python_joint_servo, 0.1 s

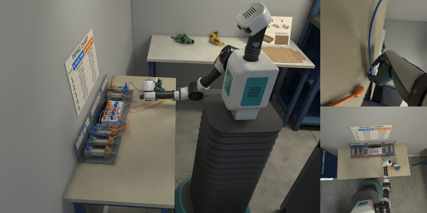R joints 22 18 62 -42 -104 39, 346 -515 871, -76 -26 -60, 33 -95 0, 13, tips 14 27 124, 15 67 125, 7 43 74, -10 40 66, -21 39 60. Torso joints 399. Base. Camera 467 962 1864, -6 -79 -61, -100 6 2
arm.servo_j([0.380, 0.309, 1.082, -0.738, -1.816, 0.682])
arm.gripper.move(0.013)
arm.move_thumb(0.014, 0.027, 0.124)
arm.move_index(0.015, 0.067, 0.125)
arm.move_middle(0.007, 0.043, 0.074)
arm.move_ring(-0.010, 0.040, 0.066)
arm.move_little(-0.021, 0.039, 0.060)
torso.move(0.399)
base.move(0.000, 0.000, 0.000)

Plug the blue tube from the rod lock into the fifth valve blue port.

arm.servo_j([0.377, 0.309, 1.088, -0.737, -1.819, 0.679])
arm.gripper.move(0.008)
arm.move_thumb(0.015, 0.031, 0.124)
arm.move_index(0.015, 0.063, 0.125)
arm.move_middle(0.007, 0.044, 0.074)
